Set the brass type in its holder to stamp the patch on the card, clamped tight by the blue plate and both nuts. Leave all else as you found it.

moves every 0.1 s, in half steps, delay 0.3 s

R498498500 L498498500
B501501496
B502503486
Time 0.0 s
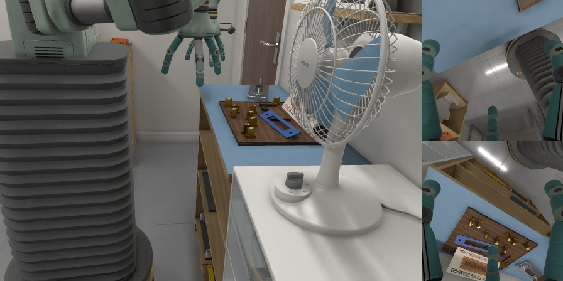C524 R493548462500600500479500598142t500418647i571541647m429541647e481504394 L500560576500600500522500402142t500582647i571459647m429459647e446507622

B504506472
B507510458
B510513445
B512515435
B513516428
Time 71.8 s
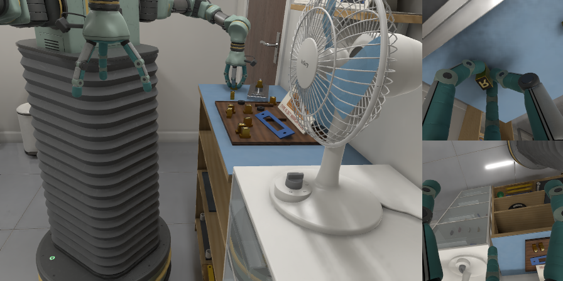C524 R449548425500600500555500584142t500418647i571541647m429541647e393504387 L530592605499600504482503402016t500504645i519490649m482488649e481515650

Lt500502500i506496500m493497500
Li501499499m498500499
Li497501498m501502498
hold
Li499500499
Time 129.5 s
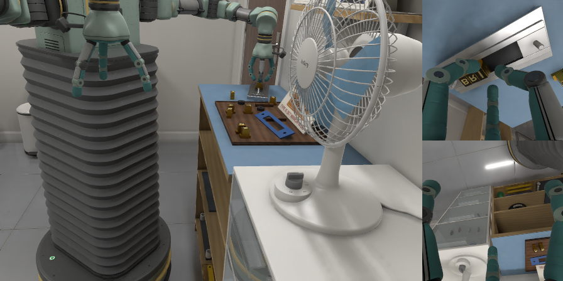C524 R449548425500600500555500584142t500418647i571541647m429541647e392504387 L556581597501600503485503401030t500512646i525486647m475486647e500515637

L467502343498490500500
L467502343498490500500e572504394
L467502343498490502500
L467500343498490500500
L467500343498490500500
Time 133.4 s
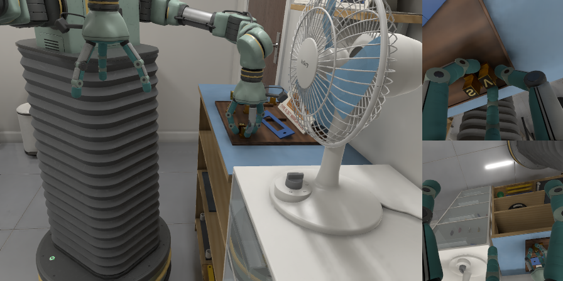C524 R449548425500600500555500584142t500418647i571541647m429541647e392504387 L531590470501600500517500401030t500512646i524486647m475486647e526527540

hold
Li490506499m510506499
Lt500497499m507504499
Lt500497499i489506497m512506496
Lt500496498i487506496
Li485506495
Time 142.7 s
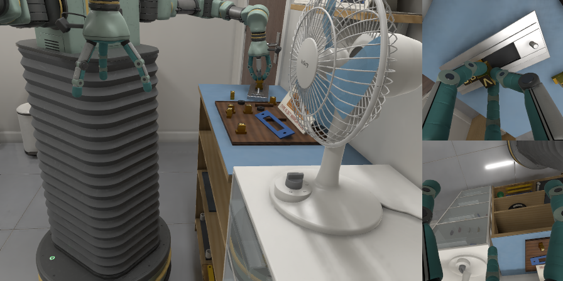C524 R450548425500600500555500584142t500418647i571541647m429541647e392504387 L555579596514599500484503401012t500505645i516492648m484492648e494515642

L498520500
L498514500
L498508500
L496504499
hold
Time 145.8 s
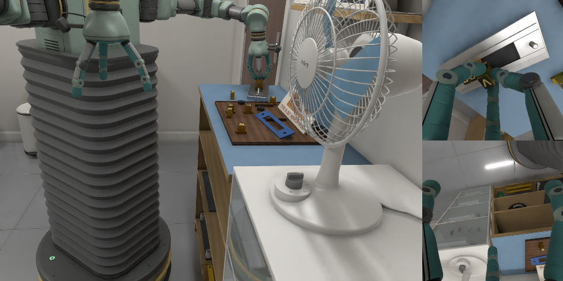C524 R450548425500600500555500584142t500418647i571541647m429541647e392504387 L555579596514599500485502401012t500505645i517491647m484492647e494515642

L498514498
L498520500
L496522499
L496522499
L498518500500500498500
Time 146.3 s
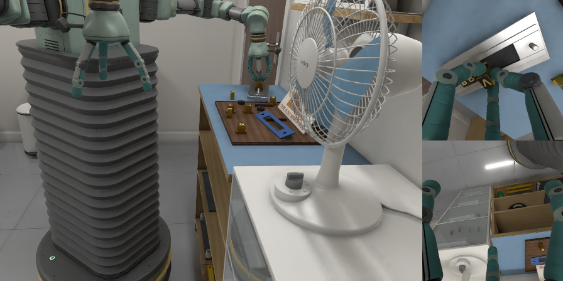C524 R450548425500600500555500584142t500418647i571541647m429541647e392504387 L555581595514599500484502401012t500505645i517491647m484492647e494515642

L498516500
L498510500
L496506499
L496502499
L494500501
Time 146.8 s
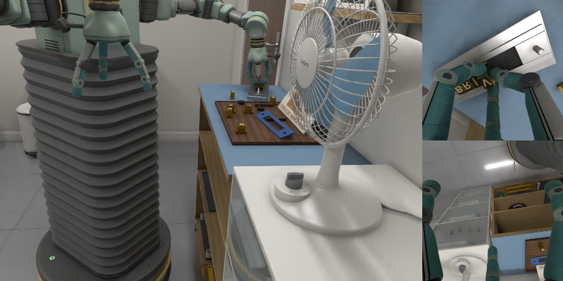C524 R450548425500600500555500584142t500418647i571541647m429541647e392504387 L555586595514599500484502401012t500505645i517491647m484492647e494515641

L494498501502500502500
L496496501501500506500
L498498500502500512500
L502500498504500517500
L502502498504500517500
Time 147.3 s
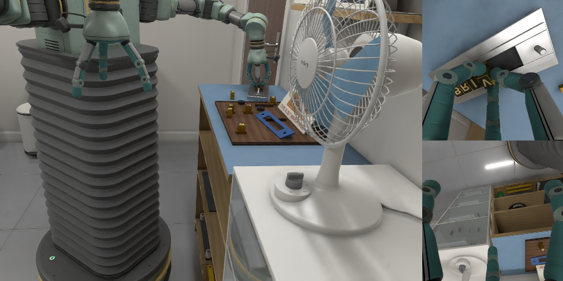C524 R450548425500600500555500584142t500418647i571541647m429541647e392504387 L555587596514599500484503401012t500505645i517491647m484491647e494515641

L502502500504500517500
L502502502
L501500504501500506500
hold
L498498502t500499500i494503500m505501500
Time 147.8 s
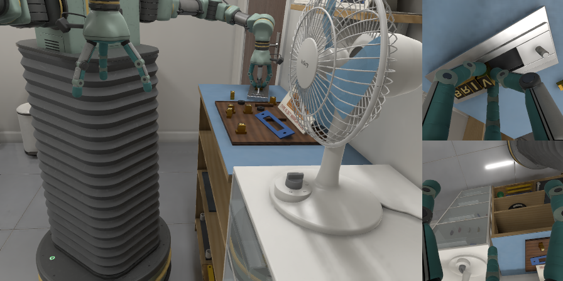C524 R450548425500600500555500584142t500418647i571541647m429541647e392504387 L556588596503600502484503401012t500505645i517491647m484491647e499516638

Li491504499m507502500
Lt500498500i489504499m510503499
Lt500497499i486505496m513503497
L498496500i483505493m516504494
L498476500i484503493m517503492
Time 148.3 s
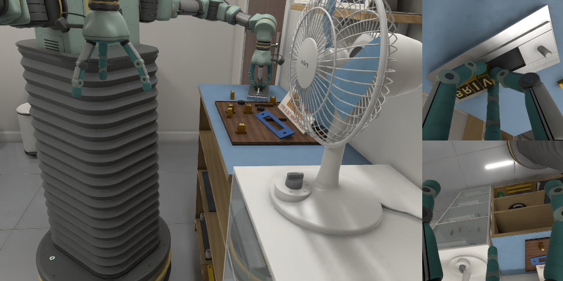C524 R449548425500600500555500584142t500418647i571541647m429541647e392504387 L556588596501600502484503401013t500505645i517492649m483492648e500516637

L496454499500500498500
L494444497498500490500
R496498499 L490452497497500479500
L488468496495500477500
L490482497497500481500
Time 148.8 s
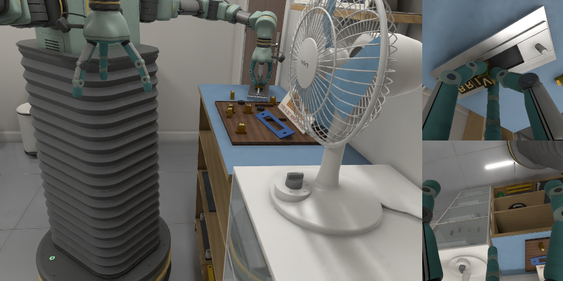C524 R450548425500600500555500584142t500418647i571541647m429541647e392504387 L556584596501600503484503401012t500505646i517492649m484492649e500516637

L494490497
hold
hold
hold
hold
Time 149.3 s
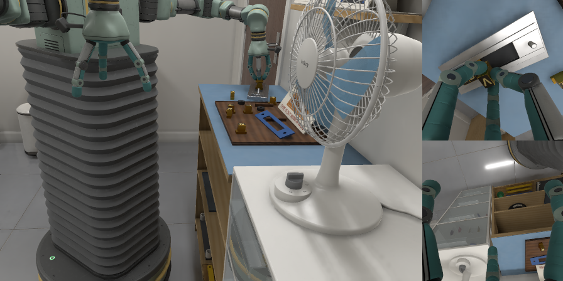C524 R449548425500600500555500584142t500418647i571541647m429541647e392504387 L555579596514599500484502401012t500505646i517492649m484492649e494515642

L496500501500498498500
L496506501500496498500
L496514501
L498520502500496500500
L498522500
L498522500
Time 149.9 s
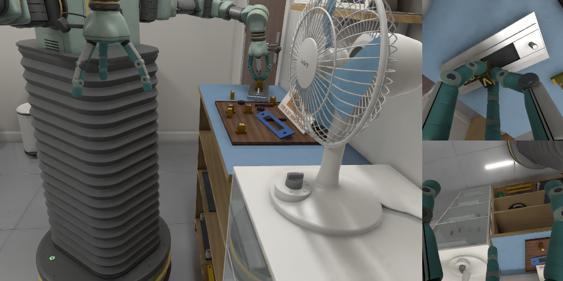C524 R450548425500600500555500584142t500418647i571541647m429541647e392504387 L555579596514599500485503401012t500505646i517492649m484492649e494515642

L496520499
L496516499
L496510499
L498506500
L496502499
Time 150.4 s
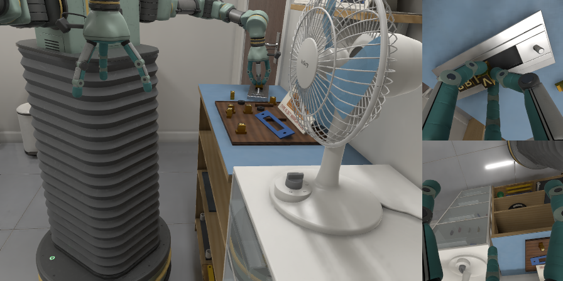C524 R450548425500600500555500584142t500418647i571541647m429541647e392504387 L555585596514599501487503401012t500505646i517492649m484492649e494515641

L494498501
L494496501500500502500
L494498501501500506500
L498500500502500512500
L500502500504500517500
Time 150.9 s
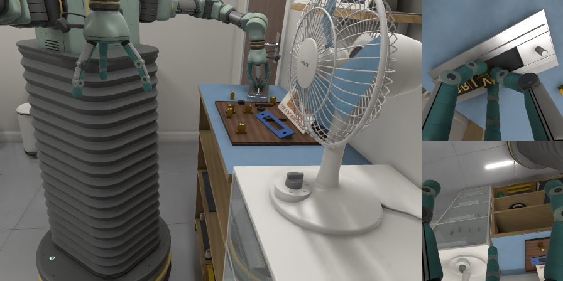C524 R450548425500600500555500584142t500418647i571541647m429541647e392504387 L555587596514599501487502401012t500505645i517492649m484492649e494515641

L502502500504500517500
L502502500502500516500
L502502502502500512500
hold
L499500504
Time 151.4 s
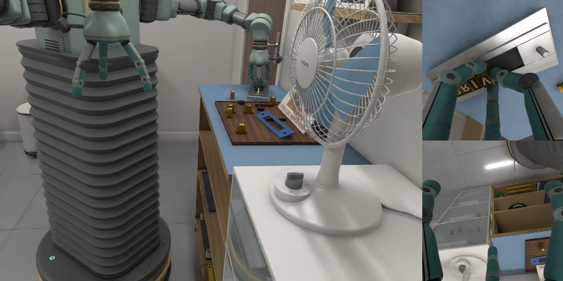C524 R450548425500600500555500584142t500418647i571541647m429541647e392504387 L555587596506600502486503401012t500505645i518492649m485492648e498516639

hold
hold
hold
Lt500507501i508496500m491495500
Lt500511502i509495500m492496499
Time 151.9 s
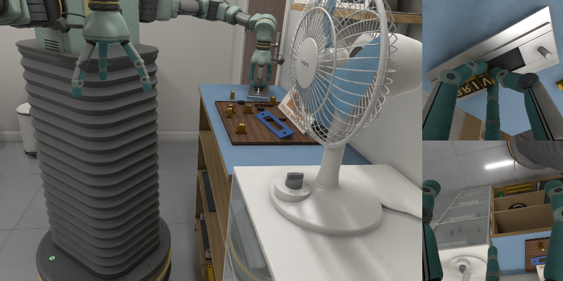C524 R449548425500600500555500584142t500418647i571541647m429541647e392504387 L556588596501600503486503401012t500505645i517492649m485492648e500516637

Lt500513501i508495499m493496498
L498500500t500503501i510494500m492496500
Lt500497500i509494501m497498501
Lt500494500i505496502m499499502
Lt500496499i501499503
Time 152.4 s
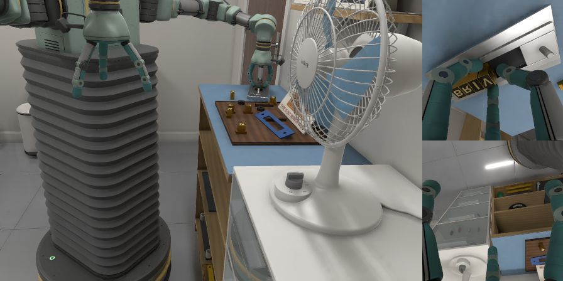C524 R450548425500600500555500584142t500418647i571541647m429541647e392504387 L556588597501600503486503401027t500515647i523489648m478488647e500516637

L498498500i494503502m502501500
Li492504502m503502500
Li491505501m501501500
Li490507498
Li491508496
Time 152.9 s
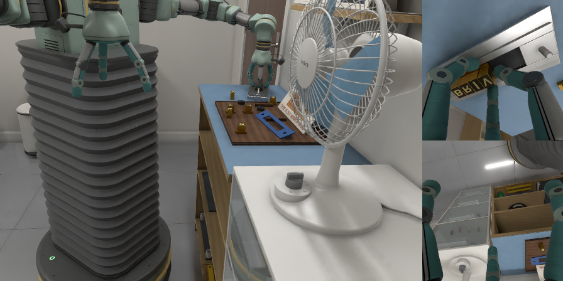C524 R449548425500600500555500584142t500418647i571541647m429541647e392504387 L556588596501600503486503401029t500510646i526486650m476487648e500516637

Li498504497
L496498499i506499498
L494478499i508497498
L494456497500502500500i509494500m498499500
L485436490500518500500i503496501
